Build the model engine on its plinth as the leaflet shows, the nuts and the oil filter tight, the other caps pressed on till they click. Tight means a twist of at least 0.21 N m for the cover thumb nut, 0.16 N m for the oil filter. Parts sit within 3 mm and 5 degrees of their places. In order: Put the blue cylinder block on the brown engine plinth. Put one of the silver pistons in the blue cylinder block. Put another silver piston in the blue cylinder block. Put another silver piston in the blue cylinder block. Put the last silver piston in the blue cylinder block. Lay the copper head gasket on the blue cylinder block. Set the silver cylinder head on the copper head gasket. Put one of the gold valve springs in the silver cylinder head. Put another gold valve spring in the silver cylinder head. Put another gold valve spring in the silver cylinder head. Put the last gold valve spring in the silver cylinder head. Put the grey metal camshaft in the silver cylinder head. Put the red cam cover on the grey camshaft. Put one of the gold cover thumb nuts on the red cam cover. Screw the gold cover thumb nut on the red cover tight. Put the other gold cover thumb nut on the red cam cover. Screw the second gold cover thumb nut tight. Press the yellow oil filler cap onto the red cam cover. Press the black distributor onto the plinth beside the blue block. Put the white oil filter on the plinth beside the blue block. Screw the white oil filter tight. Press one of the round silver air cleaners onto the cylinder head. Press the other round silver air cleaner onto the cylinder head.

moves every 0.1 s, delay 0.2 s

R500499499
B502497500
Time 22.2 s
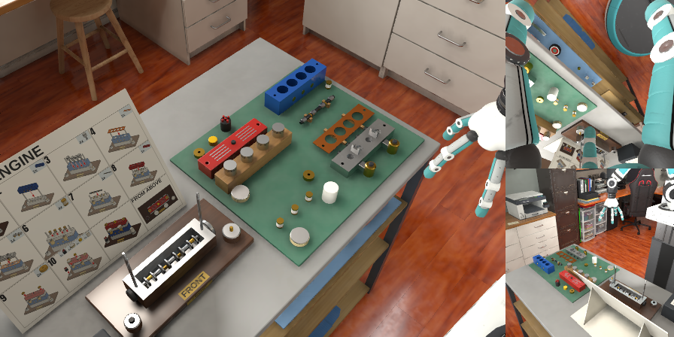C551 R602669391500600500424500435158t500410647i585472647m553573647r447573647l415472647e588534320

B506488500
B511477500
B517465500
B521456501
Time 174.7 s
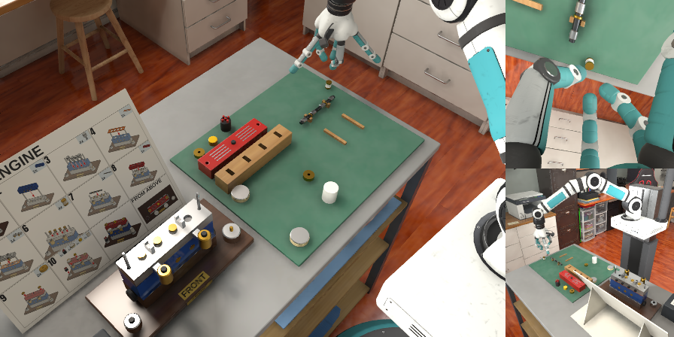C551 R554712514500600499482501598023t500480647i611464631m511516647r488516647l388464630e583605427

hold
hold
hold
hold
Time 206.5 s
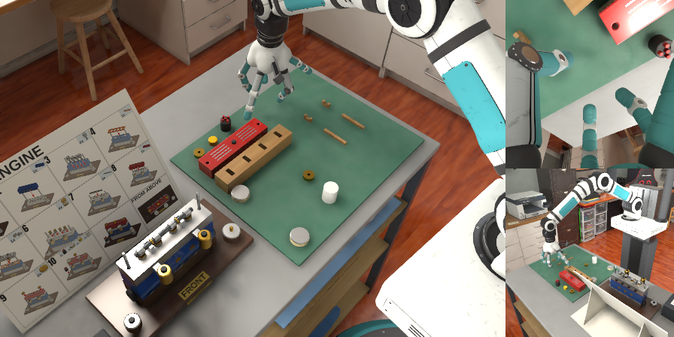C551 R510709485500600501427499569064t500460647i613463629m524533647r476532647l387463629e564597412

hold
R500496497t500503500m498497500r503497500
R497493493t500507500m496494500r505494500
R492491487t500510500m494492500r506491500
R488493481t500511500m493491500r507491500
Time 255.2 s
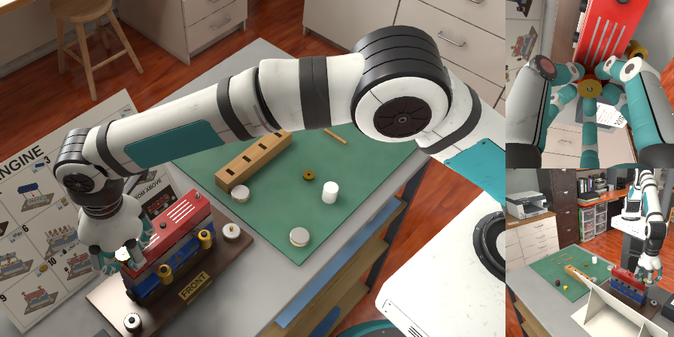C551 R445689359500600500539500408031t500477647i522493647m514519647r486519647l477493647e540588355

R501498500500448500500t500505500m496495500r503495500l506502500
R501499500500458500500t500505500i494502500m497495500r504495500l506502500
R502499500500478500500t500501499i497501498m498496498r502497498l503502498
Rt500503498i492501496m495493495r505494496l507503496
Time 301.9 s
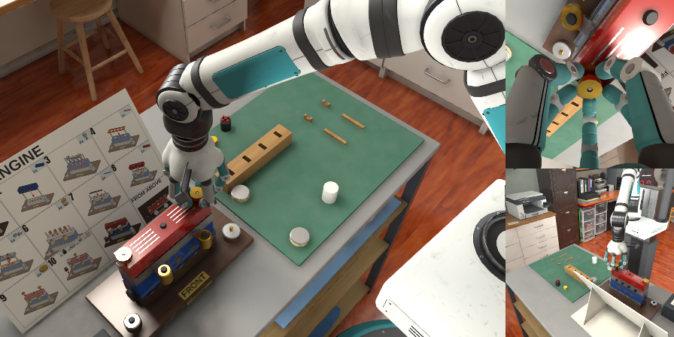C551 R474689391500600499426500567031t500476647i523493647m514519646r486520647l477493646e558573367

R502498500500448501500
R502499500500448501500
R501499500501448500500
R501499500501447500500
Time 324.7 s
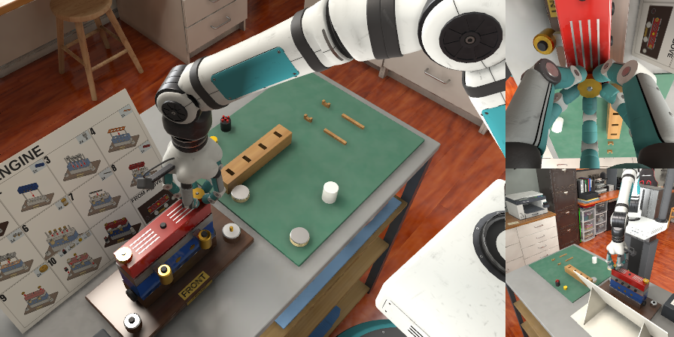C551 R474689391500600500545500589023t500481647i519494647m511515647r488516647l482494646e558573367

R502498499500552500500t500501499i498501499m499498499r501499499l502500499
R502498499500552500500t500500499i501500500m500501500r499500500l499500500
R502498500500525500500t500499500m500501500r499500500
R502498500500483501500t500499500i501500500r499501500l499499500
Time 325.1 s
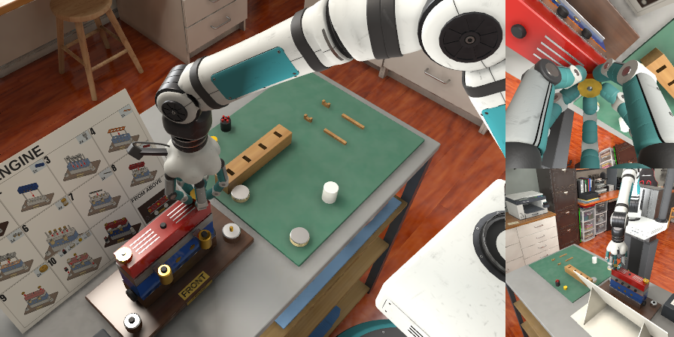C551 R474689391500600500593500536025t500480646i520493647m512516647r488517647l481494646e558573367

R501498500500456501500t500499500m500501500l499499500
R501499500500449500500t500498500i502499500m502502500r499503500l498499500
R501499500500448500500t500498500r499502500
R501499500500448500500m501501499r499501500
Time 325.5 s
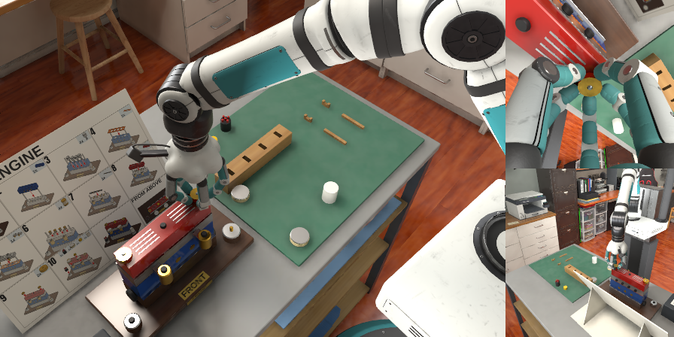C551 R474689391500600500563500578028t500478647i521493647m513518647r487518647l479493646e558573367

R502499500500448501500
R502499500500448501500
R502499500500448500500
R501499500501447500500l499500500
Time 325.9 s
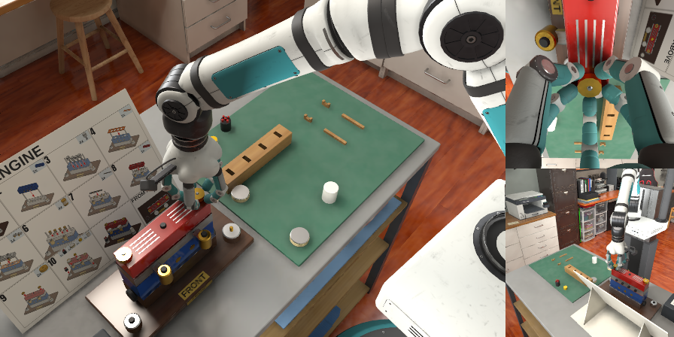C551 R474689391499600499481500598031t500477647i522492647m514519646r486519647l478493647e558572367

R501499500500447500500
R502499500500448500500
R502499500500448501500
R501499500500448501500
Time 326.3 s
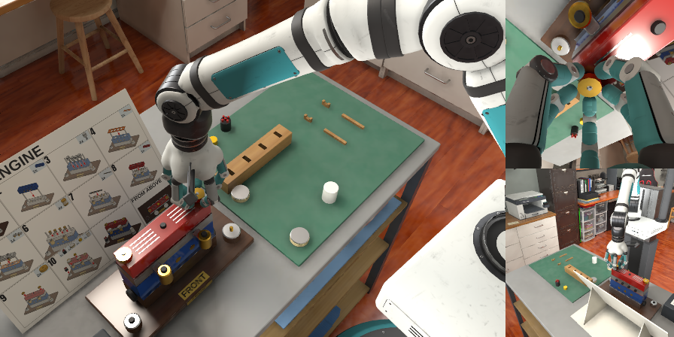C551 R474689391500600500417500556031t500477647i522492647m514519646r486519647l478493647e558573367

R501499500500448500500
R502499500500448500500
R502499499500448500500
R502499500501448500500
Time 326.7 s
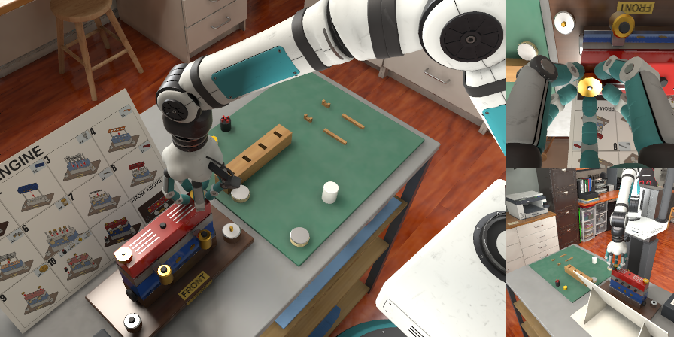C551 R474689391500600499400500491031t500477647i522492647m514519646r486519647l478493647e558573367

R501499500501448501500
R501499500500448501500
R502498500500448500500
R502499500500448500500
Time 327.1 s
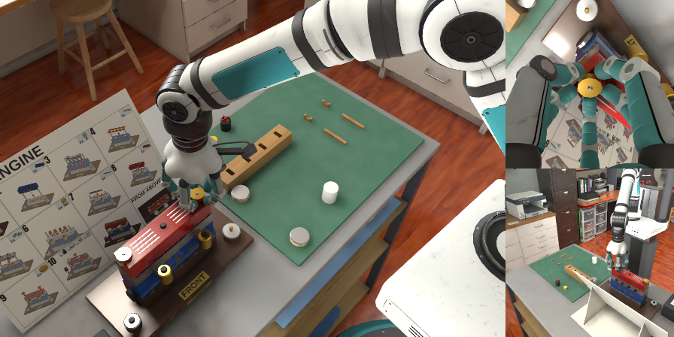C551 R474689391499600500436499423031t500477647i522492647m514519646r486519647l478493647e558573367

R501499499500448500500
R501499500500448500500
R502499500500448501500
R502499500500448501500t500503500i496502499m499498500r502498500l503501500
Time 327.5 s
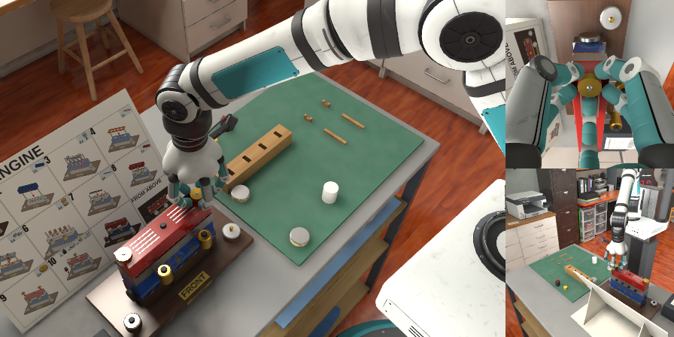C551 R474689391500600499518499402031t500477647i522492647m514519646r486519647l478493647e558573367

R502498500501448501500t500506500i494502499m498497500r503496500l505502500
R501499500501452500500r503496500
R501499499500470500500t500501500i496502500m497497500r503495500l505502500
R501499499500489500500t500503498i497501498m498497498r503497498l503502498
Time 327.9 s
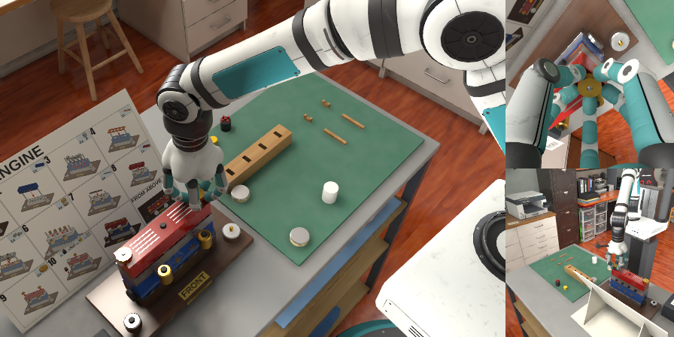C551 R474689392500600500578500438025t500480648i519494647m512517647r488516647l481493647e558573367

R502499500t500506497i493501496m496494496r504495496l506503496
hold
Rt500505498m497495497r504496497
Rt500504498
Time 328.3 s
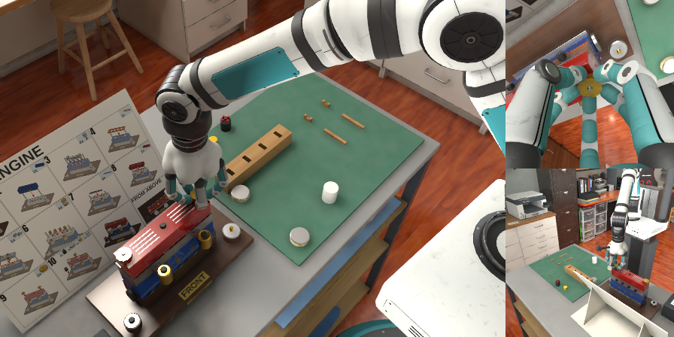C551 R474689391500600500581500441023t500481647i518495646m512516646r488516646l482493646e558573367

Rl505504497
Rt500506497i491501496m496493496r505494496l507505496
Rt500510495i485503492m492488493r509489493l513506493
Rt500513493i482504489m490485490r511486490l516507490
Rl516508490
R502498500500503501500i482504490
R502498500500517501500
R502498500500532500500
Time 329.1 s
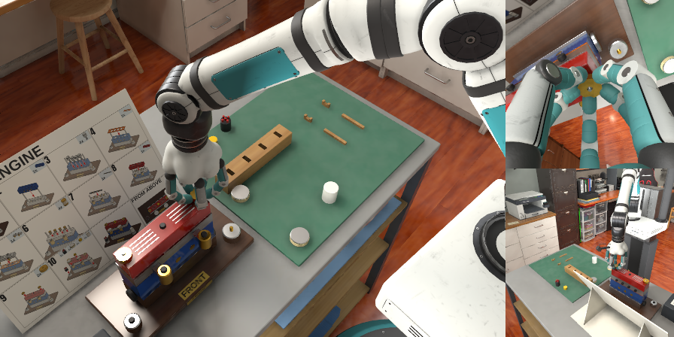C551 R474689391499600500580501439021t500482646i517495646m512515646r489515646l482494646e558572367

R502498500499538500500
R502498499499539500500
R502498499500539500500m488487491
R501498499500539500500
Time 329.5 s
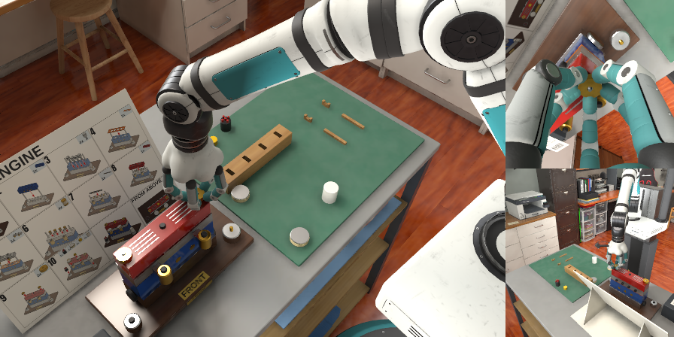C551 R474689392499600500545500411021t500482646i517494646m512515646r489515646l482494646e558572367

R501498499500539500500
R502498500500539500500
R502498500499539500500
R501498499499539500500
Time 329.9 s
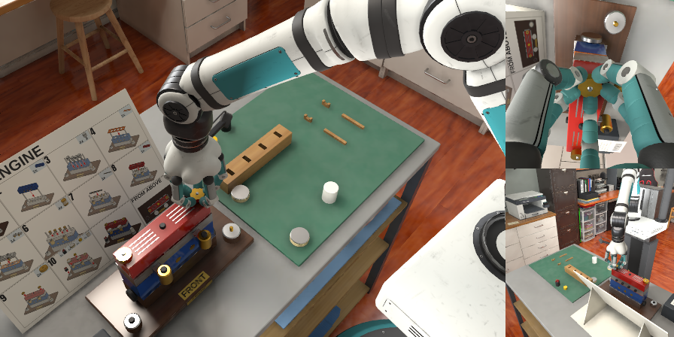C551 R474689392499600500482500402021t500482646i517494646m513515646r490516646l482495646e558572367

R501498499500539500500m487487490l516505491
R502498499500535500500
R502498499500521500500
Ri483508490m486488490r507484491l516503491
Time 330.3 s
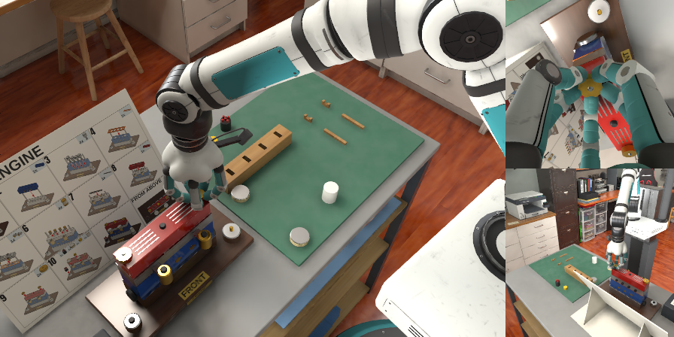C551 R474689392500600500437500423022t500482646i517493646m513515646r491516646l483496646e558573367

R501498499500501501500i485509490r506483491l517501491
hold
hold
Rt500509496i489507494m490492494r505488494l512500494
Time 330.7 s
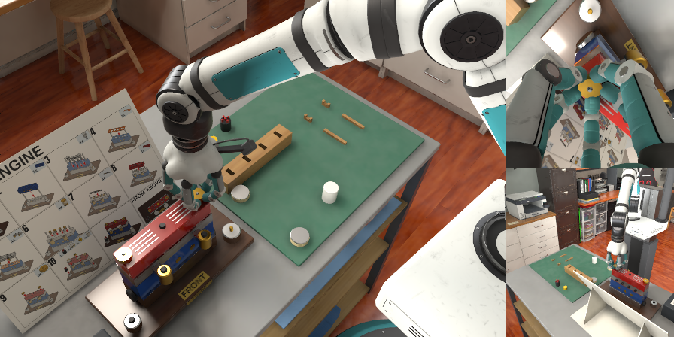C551 R475689391499600500428500431023t500481647i516492646m513515646r491517646l481496646e558572367

Rt500503499i497502499m497498499r501496499l504500499
Rt500499500i501500500m500501500r500501500l499500500
Rm500501500
Rt500500499i501500499m500501499r500501499l500500499
Rt500500499m501501499r499501499l500500499
Rt500498500i503500500m502503500r498502500l497499500
Rt500495499i506500500m503505501r496503500l495497500
Rt500495499m501504501r496502500l496497500
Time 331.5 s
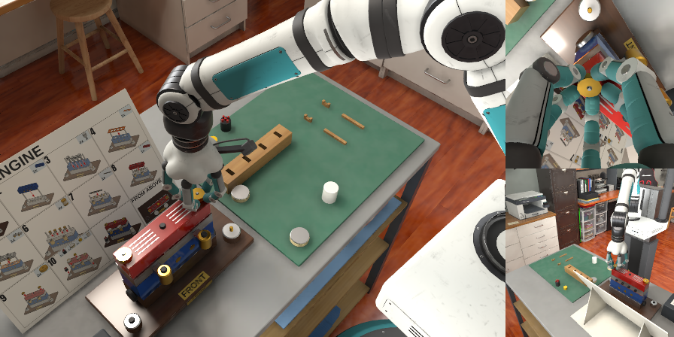C551 R474689391499600500428499431027t500478647i518491646m514516645r490519646l479496646e558572367

Rt500497500i504501501r496501501
hold
Rl500499500
hold
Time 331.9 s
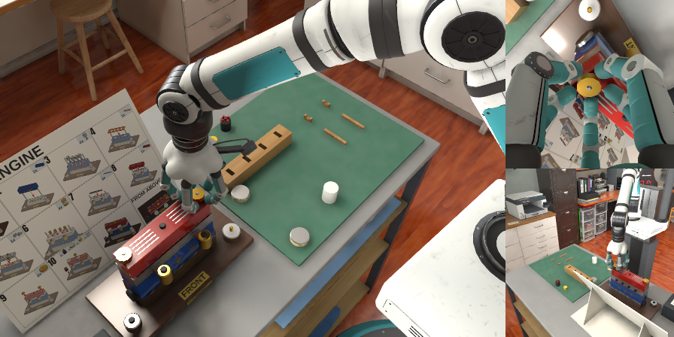C551 R474689391499600500428499431036t500474647i524492647m515520646r485521647l475493646e558572367

hold
Rt500502500i498501500m499499501r501497500l501500501
Rt500506500i494502500m497496501r504495500l504501501
Rt500509500i491503500m495494500r505492500l508502500
Rt500508500i494502500r504495500
Rt500500499i494502499m496495499r502497499l506502499
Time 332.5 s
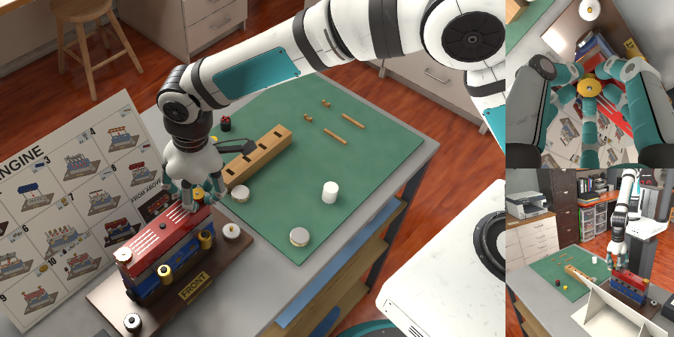C551 R474689391499600500428499431026t500479647i520494647m513517647r488517647l479493647e558572367

Rt500503499i496501498m498498499r503496498l502501499
Rt500508496i489503494m494492495r507490494l509503495
Rt500514494i483506490m491487491r511485490l515505491
Rt500515492i481507488m489485489r512482488l518506489
hold
R501498500500502500500m490485490
R501498500500509500500i482506489
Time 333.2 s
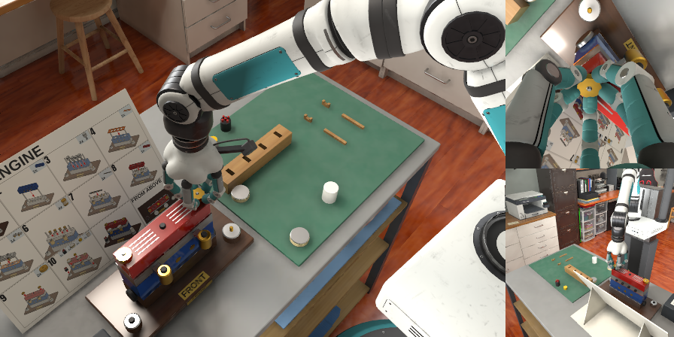C551 R475689391499600500428500431021t500481647i517494647m510515646r489516647l482494646e558572367

R501498500500517500500
R501498500500520500500
R501498500500520500500i483509489r509481488l518503490
R502498500500520500500i483511489m487488490r507480488l518501490
